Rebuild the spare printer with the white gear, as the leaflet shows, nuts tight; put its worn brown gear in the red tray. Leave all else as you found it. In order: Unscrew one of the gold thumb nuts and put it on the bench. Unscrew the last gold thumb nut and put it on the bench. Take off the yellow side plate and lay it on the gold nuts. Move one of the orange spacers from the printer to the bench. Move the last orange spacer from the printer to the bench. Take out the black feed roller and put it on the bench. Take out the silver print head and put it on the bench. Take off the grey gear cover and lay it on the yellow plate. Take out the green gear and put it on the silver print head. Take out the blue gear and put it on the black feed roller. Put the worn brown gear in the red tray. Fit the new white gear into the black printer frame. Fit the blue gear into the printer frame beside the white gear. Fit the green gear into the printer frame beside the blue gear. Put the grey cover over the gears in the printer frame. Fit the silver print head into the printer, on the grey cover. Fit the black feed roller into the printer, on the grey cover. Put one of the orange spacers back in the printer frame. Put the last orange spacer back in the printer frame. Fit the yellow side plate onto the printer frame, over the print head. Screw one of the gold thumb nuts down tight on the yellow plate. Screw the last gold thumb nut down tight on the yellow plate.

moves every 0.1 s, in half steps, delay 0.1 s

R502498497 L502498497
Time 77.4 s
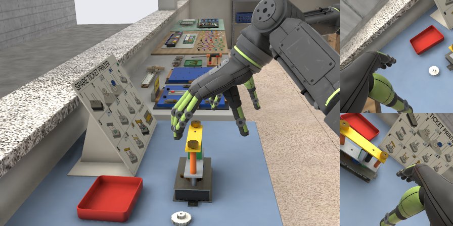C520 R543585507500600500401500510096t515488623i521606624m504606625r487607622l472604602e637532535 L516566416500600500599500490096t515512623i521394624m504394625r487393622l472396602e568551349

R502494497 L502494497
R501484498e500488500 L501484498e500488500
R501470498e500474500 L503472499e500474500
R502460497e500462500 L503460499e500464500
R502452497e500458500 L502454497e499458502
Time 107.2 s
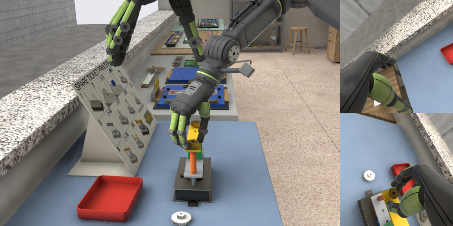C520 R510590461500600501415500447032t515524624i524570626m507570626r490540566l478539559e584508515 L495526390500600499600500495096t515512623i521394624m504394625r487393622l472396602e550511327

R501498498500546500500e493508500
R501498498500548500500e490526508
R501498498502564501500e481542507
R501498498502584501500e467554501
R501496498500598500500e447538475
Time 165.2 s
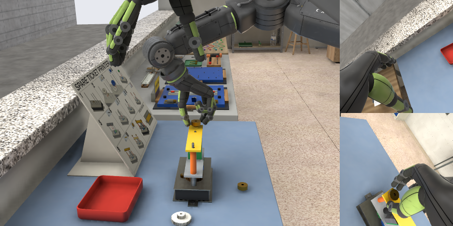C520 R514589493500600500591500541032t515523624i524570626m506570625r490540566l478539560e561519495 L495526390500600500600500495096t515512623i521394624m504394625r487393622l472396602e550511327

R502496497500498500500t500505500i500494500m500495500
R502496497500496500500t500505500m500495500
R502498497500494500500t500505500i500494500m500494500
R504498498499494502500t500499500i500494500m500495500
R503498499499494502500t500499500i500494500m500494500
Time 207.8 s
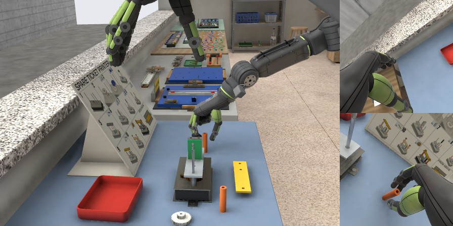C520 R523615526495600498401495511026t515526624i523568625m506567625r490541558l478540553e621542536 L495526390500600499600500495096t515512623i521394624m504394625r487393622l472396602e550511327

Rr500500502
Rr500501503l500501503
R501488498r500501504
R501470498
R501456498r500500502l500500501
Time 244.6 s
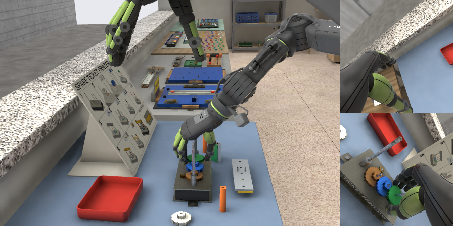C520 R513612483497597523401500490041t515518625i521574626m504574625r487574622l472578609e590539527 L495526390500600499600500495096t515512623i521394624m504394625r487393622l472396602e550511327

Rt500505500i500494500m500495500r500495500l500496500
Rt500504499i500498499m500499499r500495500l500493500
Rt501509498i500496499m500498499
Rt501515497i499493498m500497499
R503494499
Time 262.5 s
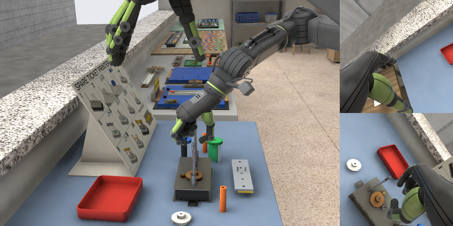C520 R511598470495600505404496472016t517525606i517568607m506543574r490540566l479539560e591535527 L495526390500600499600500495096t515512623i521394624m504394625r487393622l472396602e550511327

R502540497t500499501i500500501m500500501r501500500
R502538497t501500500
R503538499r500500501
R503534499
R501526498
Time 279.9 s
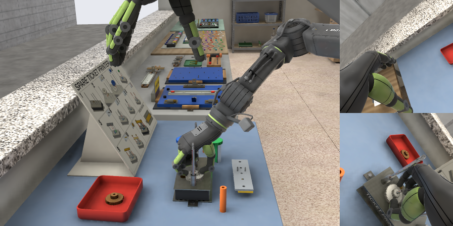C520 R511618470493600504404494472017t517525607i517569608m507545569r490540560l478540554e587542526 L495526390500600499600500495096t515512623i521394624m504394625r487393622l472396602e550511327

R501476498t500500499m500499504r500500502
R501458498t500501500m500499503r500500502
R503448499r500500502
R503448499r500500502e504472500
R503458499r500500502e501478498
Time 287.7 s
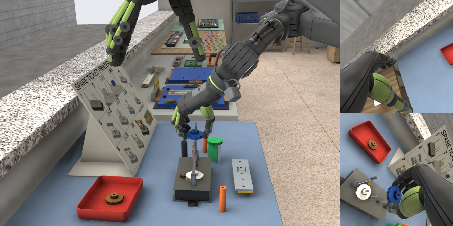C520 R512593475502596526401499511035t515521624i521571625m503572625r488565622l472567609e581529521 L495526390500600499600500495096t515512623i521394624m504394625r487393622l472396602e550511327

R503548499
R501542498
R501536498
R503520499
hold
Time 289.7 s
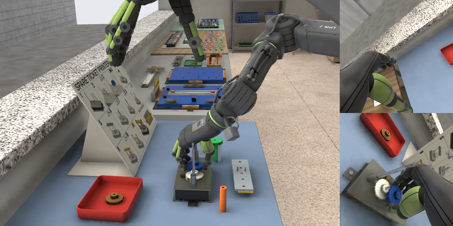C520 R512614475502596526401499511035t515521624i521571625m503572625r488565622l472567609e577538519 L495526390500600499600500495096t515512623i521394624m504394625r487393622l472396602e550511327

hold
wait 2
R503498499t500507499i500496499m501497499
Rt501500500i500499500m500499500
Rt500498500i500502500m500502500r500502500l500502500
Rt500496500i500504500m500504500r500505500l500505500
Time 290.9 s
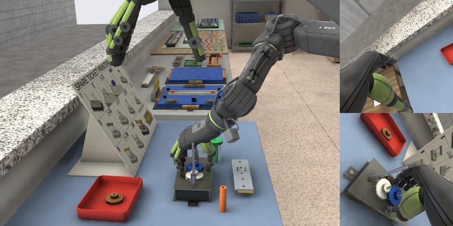C520 R512614475502596526401499511054t515512624i521581625m504581625r488580622l473582610e577539519 L495526390500600499600500495096t515512623i521394624m504394625r487393622l472396602e550511327

hold
R501484498e500488500
R501462498e503476502
R502440497
R502422497
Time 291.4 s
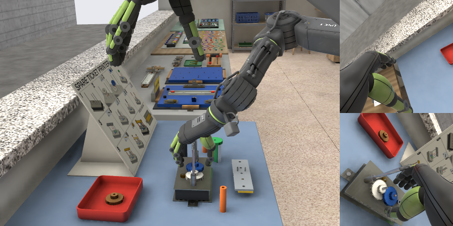C520 R512607475502596526401499511054t515512624i521581626m504581625r488582622l472583610e578534519 L495526390500600499600500495096t515512623i521394624m504394625r487393622l472396602e550511327

R503410499
R503406499
R512418519500496500500e533468515
R526438549500488500500
R541462574498482499500
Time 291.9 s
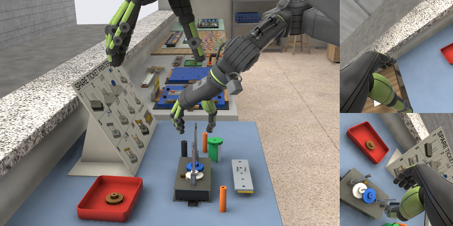C520 R513587479501596526400499508054t515512624i521581626m504581625r488582622l472583610e584527522 L495526390500600500600500495096t515512623i521394624m504394625r487393622l472396602e550511327

R550480591496480500500
R551490597496480500500
R549496593498478499500
R540510576498482499500
R530530551500488500500
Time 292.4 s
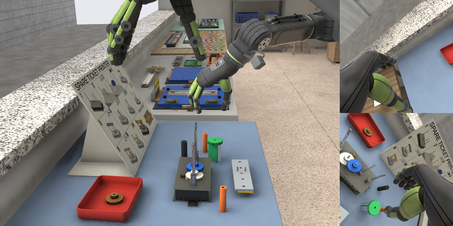C520 R527584505497597523401499488054t515512624i521581626m504581625r488582622l472583610e619537535 L495526391500600499600500495096t515512623i521394624m504394625r487393622l472396602e550511327

R517544527500492500500
R506550509
R503552502
R501550498
R502548497
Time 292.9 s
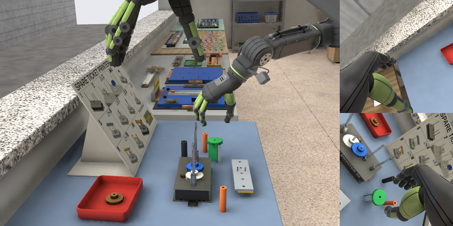C520 R529597509496597522401500484054t515512624i521581626m504581625r488582622l472583610e623540536 L495526390500600500600500495096t515512623i521394624m504394625r487393622l472396602e550511327

R502544497
R504530498
R503512499
hold
hold
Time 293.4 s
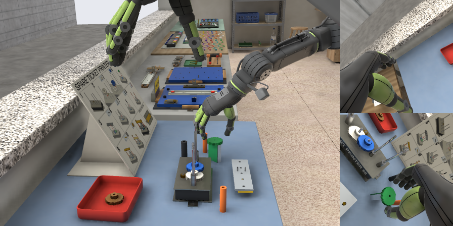C520 R529606509496597522401499484054t515512624i521581626m504581625r488582622l472583610e621541536 L495526390500600499600500495096t515512623i521394624m504394625r487393622l472396602e550511327

hold
R501508498
R502522497
R502524497
R502518497
hold
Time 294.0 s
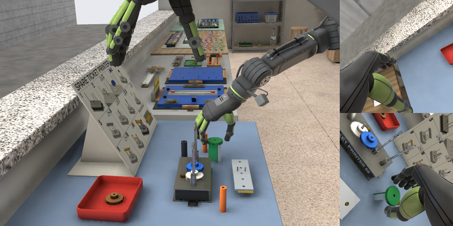C520 R529611509496597522401500484054t515512624i521581626m504581625r488582622l472583610e620541536 L495526390500600499600500495096t515512623i521394624m504394625r487393622l472396602e550511327

R503500499
hold
hold
Rt500506500i500495500m500495500r500495500l500496500
hold
Ri500495500m500495500r500495500
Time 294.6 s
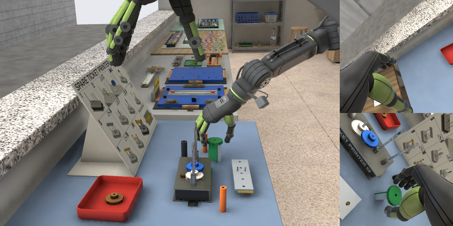C520 R529611509496597522401499484052t515513624i521580626m504580625r488581622l472583610e620541536 L495526390500600499600500495096t515512623i521394624m504394625r487393622l472396602e550511327

Rt500504500i500495500m500495500r500495500l500497500
Rt500504500i500495500m500495500r500495500l500496500
Rt500504500i500494500m500495500r500495500
Rt500499500i500494500m500498500r500495500l500496500
Rt500503499i500498499r500495500l500493500
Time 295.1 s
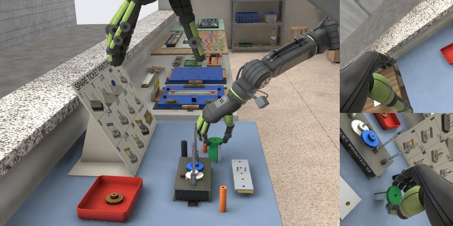C520 R529611509496597522401499484038t515519625i521572626m504573626r488572622l472576610e620541536 L495526390500600499600500495096t515512623i521394624m504394625r487393622l472396602e550511327

Rt501510498i500497499m500499499
Rt501516498i500496499m500497499
R502494497t501511498i500496499m500498499
R502478497t500509499i499494499m501496499r500499500l501498500
R501458498i499493499m501495499
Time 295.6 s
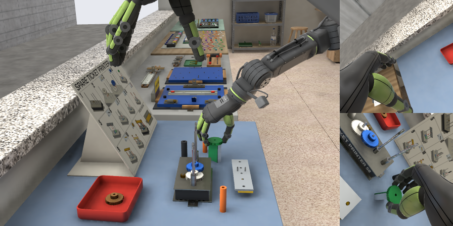C520 R529610509496597522401500484036t516521624i522572626m503573625r488567622l472569610e621541536 L495526390500600499600500495096t515512623i521394624m504394625r487393622l472396602e550511327

R501438498
R500424496t500510498
R495422485502502501500t500511498
R486426470
R472436450500502500500e448468494 Le499502502
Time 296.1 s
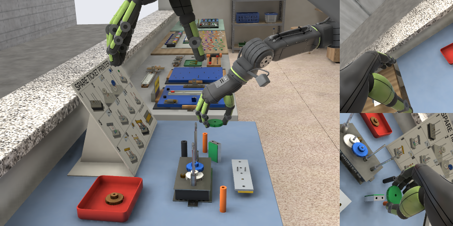C520 R528595508495597523401499485036t515521624i521571626m504572625r488567622l473568610e622540536 L495526391500600499600500495096t515512623i521394624m504394625r487393622l472396602e550511327

R461446434500504500500
R455450428t501512498
R459460426500504500500i500493499
R463476430500504500500i500493498
R470498442500504500500i500492498
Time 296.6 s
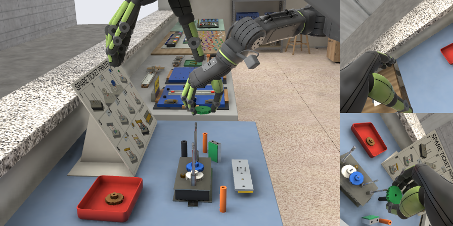C520 R517580489496597523401499488036t515521624i521571626m504573626r488567622l473568610e600529530 L495526390500600499600500495096t515512623i521394624m504394625r487393622l472396602e550512327

R481520465t500513497
R495536485
R502540497m500495498
R503534499t501513497
R503518499
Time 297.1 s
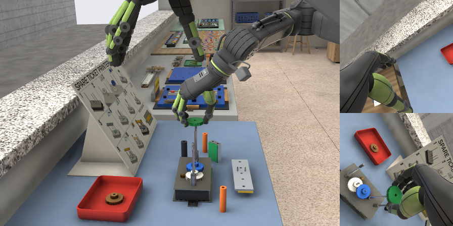C520 R513587483497597523401499490036t515521624i522571625m504573625r488567622l473568610e594529528 L495526390500600499600500495096t515512623i521394624m504394625r487393622l472396602e550511327

hold
R502498497
hold
hold
R503502499
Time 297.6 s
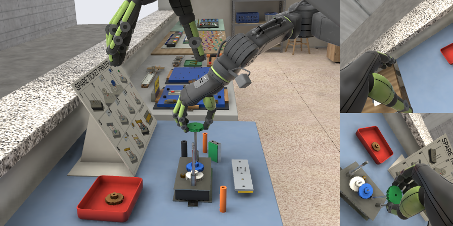C520 R513589483497597523401499489036t515521624i522571625m504572625r488567622l473568610e594530528 L495526390500600499600500495096t515512623i521394624m504394625r487393622l472396602e550511327

R503508499
R501510498
R501508498
hold
hold
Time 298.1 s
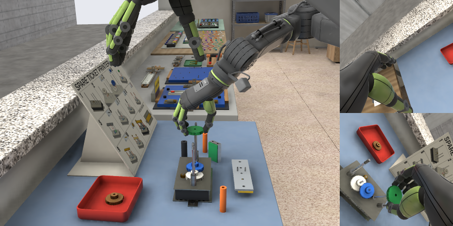C520 R513592483497597523401499489036t515521624i522571625m504572625r488567622l473568610e593531528 L495526390500600499600500495096t515512623i521394624m504394625r487393622l472396602e550511327

hold
R502514497e497498501
R502530497e492504498
R501540498e490510496
R503542499
R503542499
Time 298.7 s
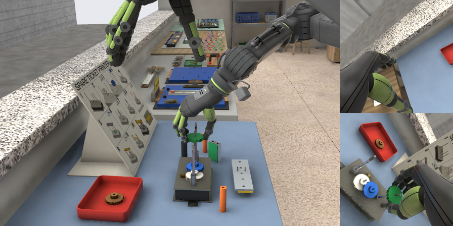C520 R513599483497597523401499489036t515521624i522571625m504572625r488567622l473568610e592533527 L495526390500600499600500495096t515512623i521394624m504394625r487393622l472396602e550512327

R503542499
R502540497
R502536497
R502526497
R501514498
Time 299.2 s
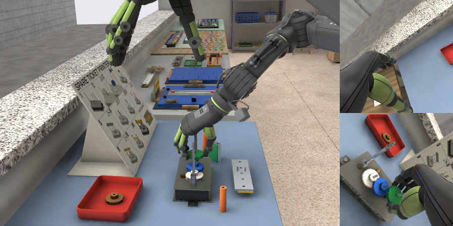C520 R513610483497597523401499490036t515521624i522571625m504572625r488567622l473568610e590537527 L495526390500600499600500495096t515512623i521394624m504394625r487393622l472396602e550511327

R503506499
hold
hold
Rt501507499i499496499m500497499
Rt500499500i500499500m500499500
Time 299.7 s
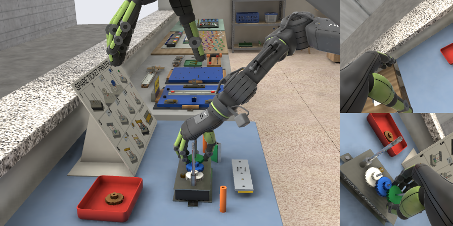C520 R513612483496597523401499489036t515521624i522571625m504572625r488567622l473568610e590538527 L495526390500600499600500495096t515512623i521394624m504394625r487393622l472396602e550511327

Rt500498500i500502500m500502500r500502500l500502500
Rt500496500i500504500m500504500r500505500l500505500
Rt500493500i500510500m500509500r500513500l500514500
Rr500513500
Ri500505500m500504500l500510499
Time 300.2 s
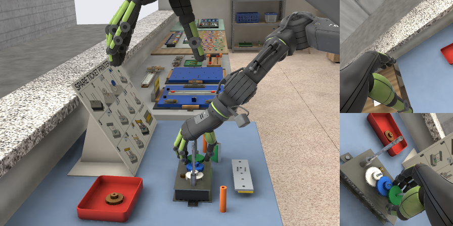C520 R513612483497597523401499490048t515515624i521578626m503579625r488575622l473577610e590538527 L495526390500600499600500495096t515512623i521394624m504394625r487393622l472396602e550511327

Rt500499500
hold
hold
R501484498
R501464498
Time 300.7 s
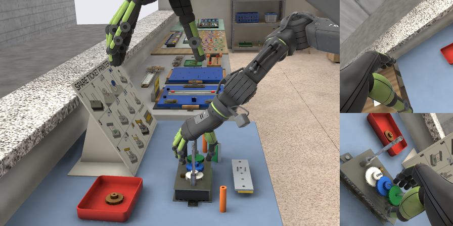C520 R513612483497597523401499490053t515513624i522581625m503581625r488581622l473583609e590538527 L495526390500600499600500495096t515512623i521394624m504394625r487393622l472396602e550511327

R501442498e508472502
R502424497
R509416496497502501500
R524418496493504500500
R546436493487508499500
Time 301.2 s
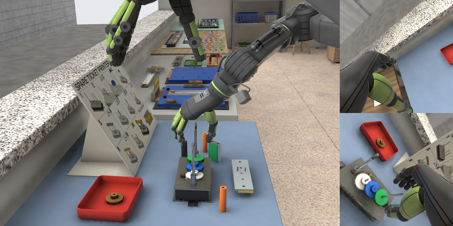C520 R514596483496597522400498490053t515513624i521581625m503581625r488581622l473583609e593532528 L495526390500600499600500495096t515512623i521394624m504394625r487393622l472396602e550511327

R575466489478514498500
R593490486473520498500
R597498487471520498500
R586512487475516499500
R563532489481512500500
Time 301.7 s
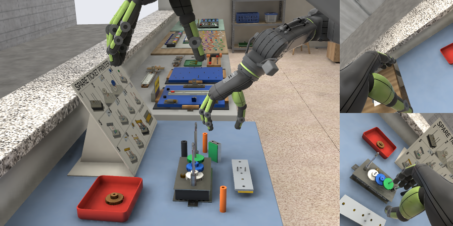C520 R536589480498600499400499506053t515513624i521581625m503581625r488581622l473583609e616537535 L495526391500600499600500495096t515512623i521394624m504394625r487393622l472396602e550511327

R536546491488508500500
R515550495
R504550498
R501548498
R503548499
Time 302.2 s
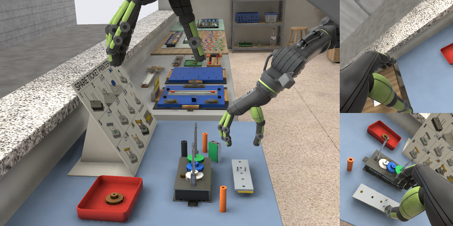C520 R542602478498600492401499510053t515513624i521581625m503581625r488581622l473583609e619540535 L495526390500600499600500495096t515512623i521394624m504394625r487393622l472396602e550512327

R503550499
R501548498
R502542497
R501528498e484498500
R501510498
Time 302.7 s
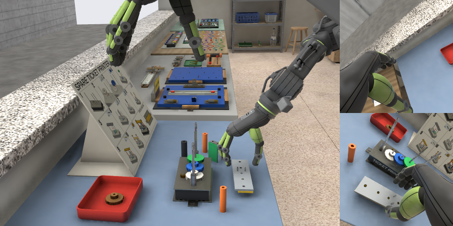C520 R542614478498600492401499510053t515513624i521581625m503581625r488581622l473583609e616542535 L495526390500600499600500495096t515512623i521394624m504394625r487393622l472396602e550511327

hold
hold
hold
R503510499
R503522499500498500500
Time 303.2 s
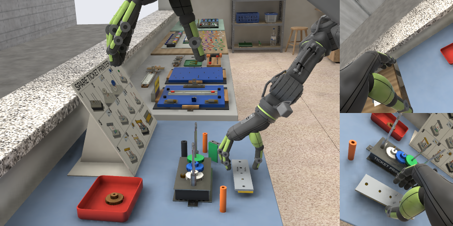C520 R542616478498600492401499510053t515513624i521581625m503581625r488581622l473583609e615541535 L495526390500600499600500495096t515512623i521394624m504394625r487393622l472396602e550511327

R503524499
R503518499
R502508497
R502502497
hold
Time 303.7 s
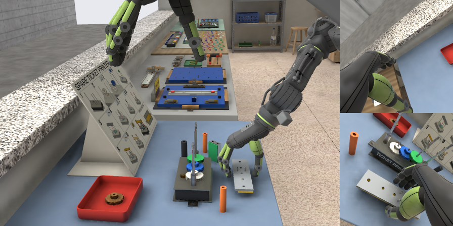C520 R543621478498600492400499510053t515513624i521581625m503581625r488581622l473583609e613542535 L495526390500600499600500495096t515512623i521394624m504394625r487393622l472396602e550511327

hold
Rt500506500i500495500m501495500r500495500l500494500
hold
Ri500495500m500495500r500495500l500494500
Rt500504500i500495500m500495500r500495500l500494500
Rt500503500i500495500m500495500r500495500l500494500
